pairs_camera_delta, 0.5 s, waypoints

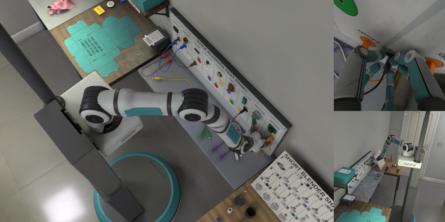R 469 139 1633, 62 -4 78, 36 90 -24, 38, tips 0 -27 146, 13 -4 141, 15 22 146, -14 22 145, -25 -10 146. Base. Camera 1692, -7 -45 -89

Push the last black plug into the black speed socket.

position x=+1 y=-2 z=-5 rotation rx=-0.1 ry=+0.1 rz=-0.1 grip=+12 thumb thumb_x=+0 thumb_y=-2 thumb_z=+0 index index_x=+37 index_y=-13 index_z=+8 middle middle_x=+7 middle_y=+8 middle_z=+2 ring ring_x=-4 ring_y=+2 ring_z=+1 little little_x=-4 little_y=+1 little_z=+1
